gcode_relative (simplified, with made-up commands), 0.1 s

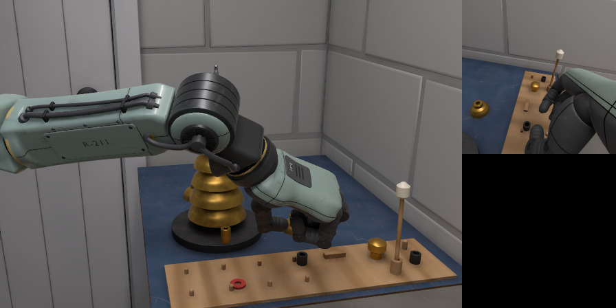R 671 -167 71, 11 41 -90, 96 -29 -1, 13, tips 22 34 129, 23 79 131, 8 52 89, -13 48 80. Base. Camera 410 -749 400, 26 91 -32, 96 -27 0

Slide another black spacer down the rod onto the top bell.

G91 G1 X4.6 Y1.7 Z-8.4 A-0.1 B0.0 C0.6 S13.0
